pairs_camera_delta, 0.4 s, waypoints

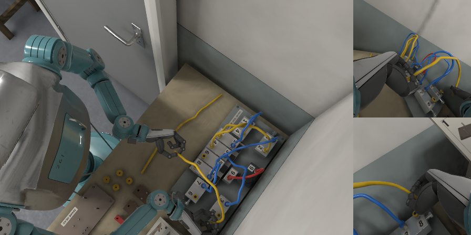R 143 357 1228, 94 -8 33, 17 95 -26, 0, tips 17 38 107, 19 54 109, 7 45 62. L 10 135 1268, 56 82 9, -81 57 -13, 0, tips 17 -39 107, 19 -55 109, 7 -45 63. Base. Camera 1406, -1 -26 -97

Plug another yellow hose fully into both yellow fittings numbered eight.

R: position x=+9 y=-7 z=+4 rotation rx=+0.1 ry=+0.0 rz=+0.0 grip=+1 thumb thumb_x=+5 thumb_y=+28 thumb_z=-24 index index_x=+7 index_y=-28 index_z=-26 middle middle_x=+0 middle_y=+0 middle_z=+1 | L: position x=+19 y=+13 z=+3 thumb thumb_x=+5 thumb_y=-28 thumb_z=-23 index index_x=+8 index_y=+27 index_z=-24 middle middle_x=+0 middle_y=+0 middle_z=+0 | base forward=+1 left=+0 turn_left=+0.0
